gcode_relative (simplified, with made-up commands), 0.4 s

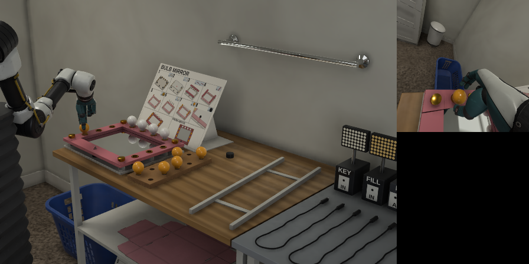R 555 -134 85, 0 0 -100, 87 50 -1, 49, tips 15 15 124, 24 78 125, 6 79 126, -10 40 65, -22 39 59. Base. Camera -1273 -1165 779, 90 27 -34, 29 -96 -1

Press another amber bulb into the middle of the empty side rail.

G91 G1 X-6.6 Y-8.3 Z17.6 A0.0 B0.1 C1.5 S49.2
